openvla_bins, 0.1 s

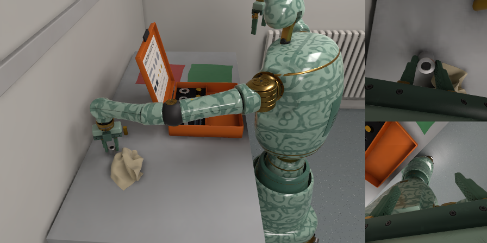R 352 -435 1323, 3 78 62, 56 -53 64, 110. L -298 112 1207, 3 78 62, 98 -13 12, 33. Base. Camera 861, -2 -78 -62

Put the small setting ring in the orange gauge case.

128 128 128 128 128 128 255 128 126 126 128 128 128 53 128 128 128
